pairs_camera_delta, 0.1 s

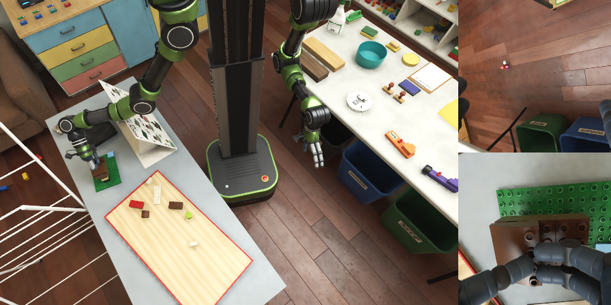R -629 62 1376, 9 59 80, -39 -72 58, 0, tips 0 -9 128, 12 8 130, -12 8 131. L 366 18 1288, 17 86 48, -19 -45 87, 126, tips 0 75 145, 12 -74 147, -12 -73 147. Base. Camera 2107, -3 -47 -88

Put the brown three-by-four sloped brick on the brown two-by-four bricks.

R: position x=+0 y=+0 z=-3 rotation rx=+0.1 ry=+0.1 rz=-0.1 grip=+4 thumb thumb_x=+0 thumb_y=-3 thumb_z=+0 index index_x=+0 index_y=+3 index_z=+0 middle middle_x=+0 middle_y=+3 middle_z=+0 | L: position x=-1 y=+0 z=-1 rotation rx=+0.0 ry=+0.1 rz=+0.0 | base forward=+0 left=+0 turn_left=+0.0
